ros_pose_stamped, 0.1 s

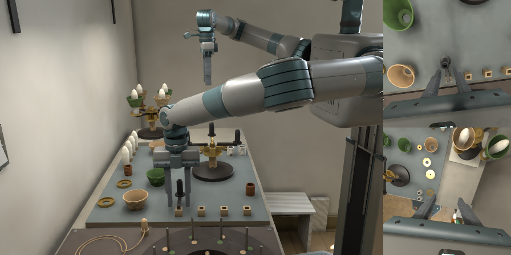R 461 -371 293, 0 1 -100, -11 -99 0, 70. L 669 185 45, 1 6 -100, -98 20 0, 40. Base. Camera 760 1056 564, -15 -94 -31, -99 16 -3
right_pose: {position: {x: 0.4606, y: -0.3709, z: 0.2929}, orientation: {x: -0.998, y: 0.056, z: 0.000, w: 0.003}}
right_gripper: {position: 0.0704}
left_pose: {position: {x: 0.6690, y: 0.1851, z: 0.0449}, orientation: {x: -0.634, y: 0.773, z: 0.019, w: 0.021}}
left_gripper: {position: 0.0400}
base: {forward: 0.0000, left: 0.0000, turn_left: 0.000}

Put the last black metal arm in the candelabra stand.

right_pose: {position: {x: 0.4608, y: -0.3708, z: 0.2929}, orientation: {x: -0.998, y: 0.057, z: 0.000, w: 0.002}}
left_pose: {position: {x: 0.6681, y: 0.1847, z: 0.0442}, orientation: {x: -0.634, y: 0.773, z: 0.017, w: 0.023}}
left_gripper: {position: 0.0000}
